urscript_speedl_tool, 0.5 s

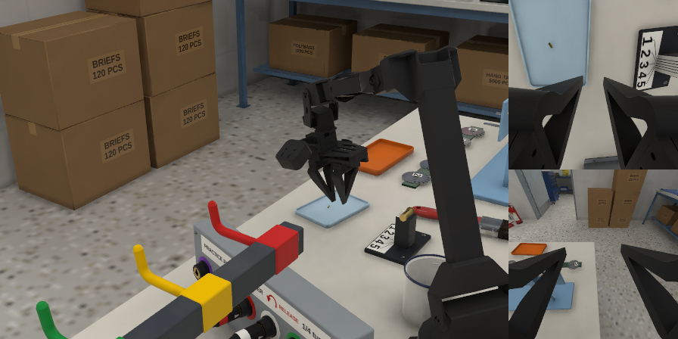R 753 315 1453, -73 31 60, 61 -8 79, 66. L 140 550 1060, 17 98 -7, 67 -17 -72, 24. Camera 610, -1 42 91, 100 3 0

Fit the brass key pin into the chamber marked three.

speedl(in_tool([0.000, 0.000, 0.000, 0.00, 0.00, 0.00]), a=5) # right
rq_move(0) # right
speedl(in_tool([0.017, -0.077, 0.018, 0.32, -0.03, -0.80]), a=5) # left
rq_move(161) # left
